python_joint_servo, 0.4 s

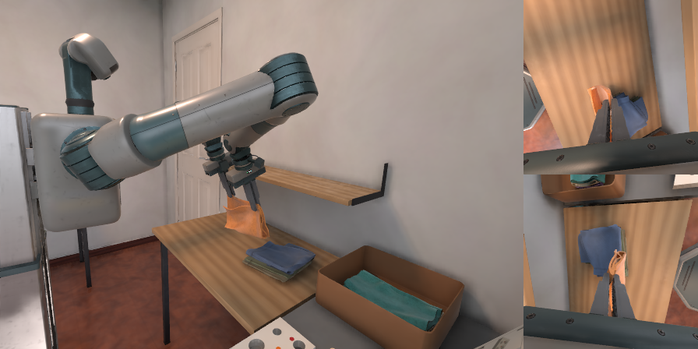R joints 122 39 -122 132 77 -61 5, 550 -165 278, 38 8 -92, -92 3 -38, 7. L joints 110 19 -106 121 80 -76 11, 555 25 279, 37 -1 -93, 93 -3 37, 5. Torso joints 683. Base. Camera 31 -887 564, 59 79 -19, 80 -59 4
right.servo_j([2.122, 0.689, -2.133, 2.297, 1.338, -1.071, 0.085])
right.gripper.move(0.007)
left.servo_j([1.925, 0.340, -1.851, 2.114, 1.388, -1.327, 0.197])
left.gripper.move(0.005)
torso.move(0.683)
base.move(0.000, 0.000, 0.000)

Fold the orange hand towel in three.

right.servo_j([2.125, 0.691, -2.130, 2.307, 1.333, -1.074, 0.097])
right.gripper.move(0.006)
left.servo_j([1.928, 0.338, -1.851, 2.122, 1.385, -1.332, 0.207])
left.gripper.move(0.004)
base.move(0.068, -0.064, -0.224)
